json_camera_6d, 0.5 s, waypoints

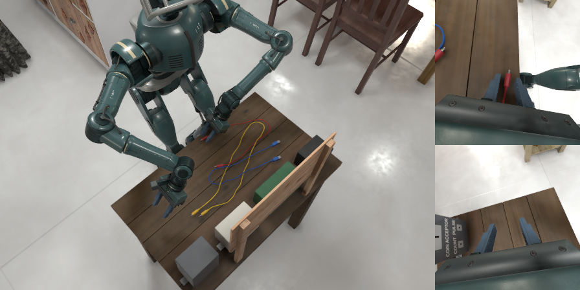R -202 228 1387, -45 73 51, -65 -66 38, 50. L -50 -37 1669, -49 68 54, -54 -73 42, 30. Base. Camera 2246, 0 -50 -87
{"right": {"position": [-0.202, 0.228, 1.387], "rotation": [-0.619, 0.160, -0.769, -0.645, -0.662, 0.382], "gripper": 0.050}, "left": {"position": [-0.050, -0.037, 1.669], "rotation": [-0.679, 0.086, -0.729, -0.543, -0.727, 0.420], "gripper": 0.030}, "base": [0.000, 0.000, 0.000]}

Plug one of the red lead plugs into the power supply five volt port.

{"right": {"position": [-0.202, 0.227, 1.387], "rotation": [-0.619, 0.160, -0.769, -0.645, -0.662, 0.382], "gripper": 0.050}, "left": {"position": [-0.050, -0.036, 1.671], "rotation": [-0.679, 0.087, -0.729, -0.544, -0.726, 0.421], "gripper": 0.000}, "base": [-0.001, 0.000, 0.000]}
